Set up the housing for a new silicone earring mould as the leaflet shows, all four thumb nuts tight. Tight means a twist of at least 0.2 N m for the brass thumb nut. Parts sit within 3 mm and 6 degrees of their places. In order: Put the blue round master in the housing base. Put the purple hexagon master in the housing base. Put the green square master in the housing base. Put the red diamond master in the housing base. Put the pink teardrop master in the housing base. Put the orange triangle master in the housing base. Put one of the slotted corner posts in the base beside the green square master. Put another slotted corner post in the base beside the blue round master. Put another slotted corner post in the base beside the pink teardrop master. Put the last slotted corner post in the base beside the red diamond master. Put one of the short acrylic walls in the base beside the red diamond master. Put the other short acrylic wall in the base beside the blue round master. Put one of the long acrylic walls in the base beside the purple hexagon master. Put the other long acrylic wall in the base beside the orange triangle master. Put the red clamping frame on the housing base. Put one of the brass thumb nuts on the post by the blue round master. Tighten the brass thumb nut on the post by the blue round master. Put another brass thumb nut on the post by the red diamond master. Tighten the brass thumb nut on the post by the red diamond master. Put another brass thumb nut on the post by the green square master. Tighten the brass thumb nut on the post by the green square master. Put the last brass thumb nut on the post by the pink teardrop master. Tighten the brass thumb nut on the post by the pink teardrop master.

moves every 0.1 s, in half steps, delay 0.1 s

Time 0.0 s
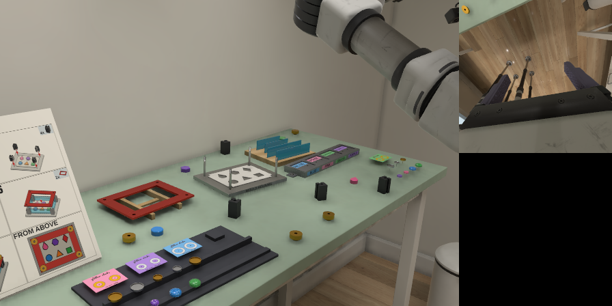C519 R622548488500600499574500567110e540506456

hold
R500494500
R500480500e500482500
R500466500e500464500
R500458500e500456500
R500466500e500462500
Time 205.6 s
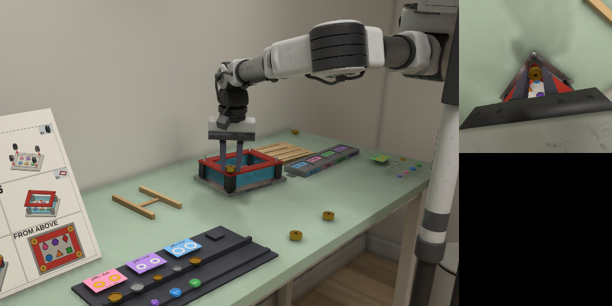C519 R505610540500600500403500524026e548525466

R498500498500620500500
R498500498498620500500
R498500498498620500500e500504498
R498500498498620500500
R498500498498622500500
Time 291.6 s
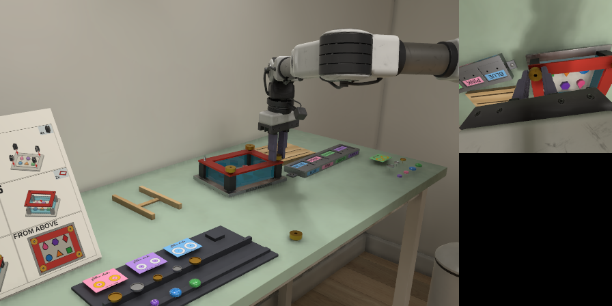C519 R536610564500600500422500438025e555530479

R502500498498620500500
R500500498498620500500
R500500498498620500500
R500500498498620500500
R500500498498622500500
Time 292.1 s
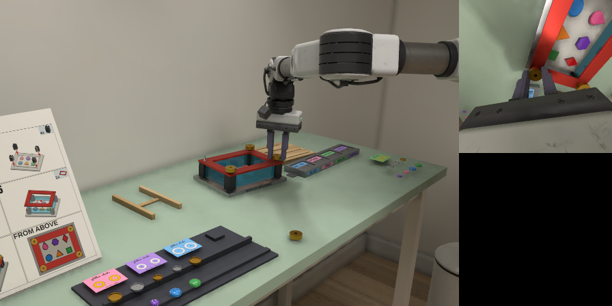C519 R536610564500600500409500542025e555529479

R500500498498622500500
R500500498500620500500e500504500
R500500498500620500500
R500500498498620502500
R500500498498620502500
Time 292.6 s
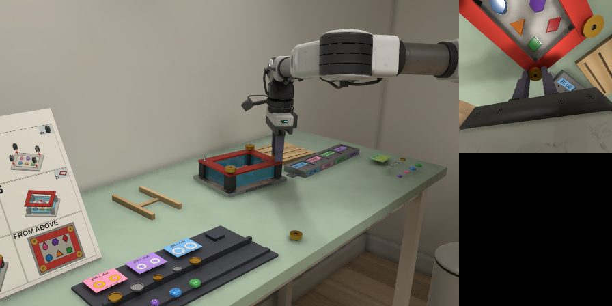C519 R536610564501600500508500600025e555530479

R500500500498622500500
R500500500498622500500
R500500500500604500510
R500500500500522500508e500504500
R500500500500434500500
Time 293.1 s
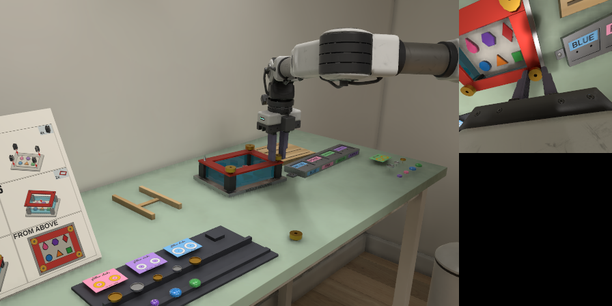C519 R536610564500600500586500552025e555529479

R500500500500390500500
R500500500500380500500
R500500500500380500500e500506498
R500500500500380500500
R500500500500378500500
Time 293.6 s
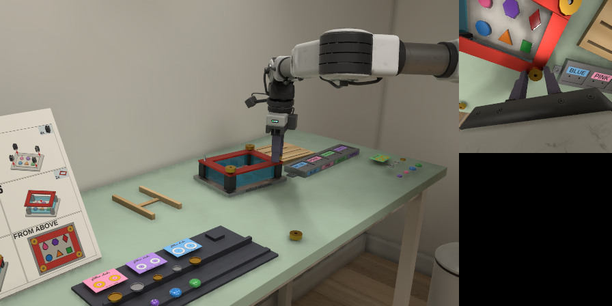C519 R536610564500600500517500599033e555530479

R500500500500378500500
R500500500502380500500
R500500500502380500500
R500500500500380500500
R500500500500380500500
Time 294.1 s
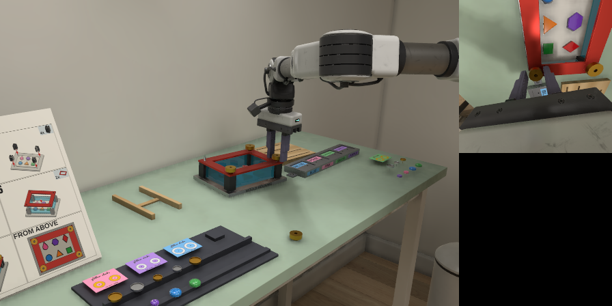C519 R536610564500600500414500550033e555530479

R500500500500380500500
R500500500500380500500
R500500500500380500500
R500500500502378500500
R500500500502378500500
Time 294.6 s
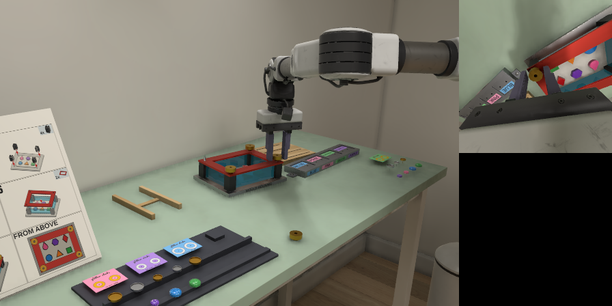C519 R536610564500600500416500446033e555529479

R500500500500380500500e500504500
R500500500500380500500
R500500500500380500500
R500498500500380500500
R500500500500380500500
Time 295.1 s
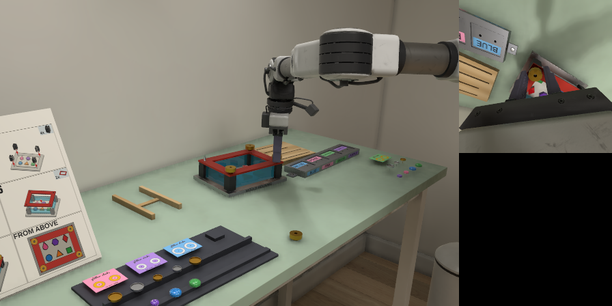C519 R536610564500600500510500401033e555529479

R500500500500380500500
R500500500500378500500
R500500500500378500500e500502500
R500500500500388500500
R500500500500430500500
